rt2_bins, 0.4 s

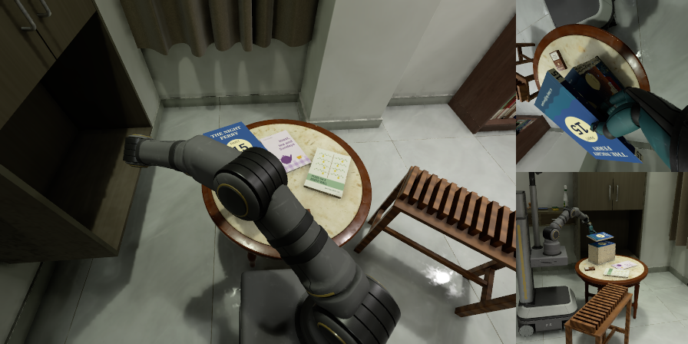R 465 236 705, 49 -87 -7, -3 6 -100, 5, tips 12 30 104, 20 48 105, 5 48 105. Base. Camera 14 156 1230, 60 -3 -80, -5 -100 0

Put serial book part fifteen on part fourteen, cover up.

0 128 128 94 128 127 127 255 128 128 128 128 128 128 128 128 128 128 128 128
